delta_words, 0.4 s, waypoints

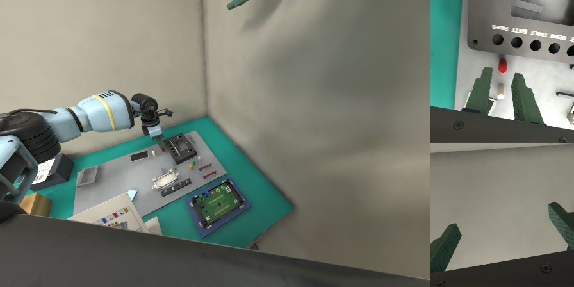R 26 -43 505, -45 33 83, 30 93 -21, 110. L -265 491 484, 0 100 0, 50 0 -87, 26. Base. Camera 1418, 0 71 70, 100 0 0

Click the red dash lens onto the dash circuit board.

R right 0 tipaway 0 L right 3 down 27 away 1 B500500500
